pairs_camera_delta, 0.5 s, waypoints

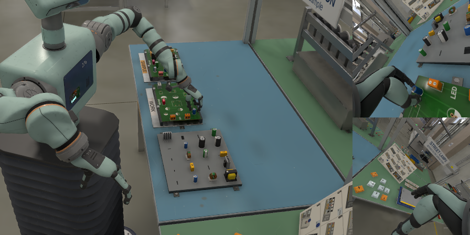R -148 153 817, -4 80 60, 96 19 -19, 81, tips 13 -10 103, 18 89 104, 3 90 105. L 79 -36 1723, -1 81 58, -95 -20 26, 11, tips 13 -22 104, 13 -56 105, 6 -36 61. Base. Camera 1040, 4 -80 -60

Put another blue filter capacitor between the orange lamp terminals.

R: position x=+0 y=+0 z=+0 rotation rx=+0.1 ry=+0.0 rz=+0.0 | L: position x=-7 y=+4 z=-56 rotation rx=+0.2 ry=-0.1 rz=+0.2 grip=+2 thumb thumb_x=+0 thumb_y=+1 thumb_z=+0 index index_x=+0 index_y=-1 index_z=+0 middle middle_x=+0 middle_y=+0 middle_z=+1 | base forward=+0 left=+0 turn_left=+0.0
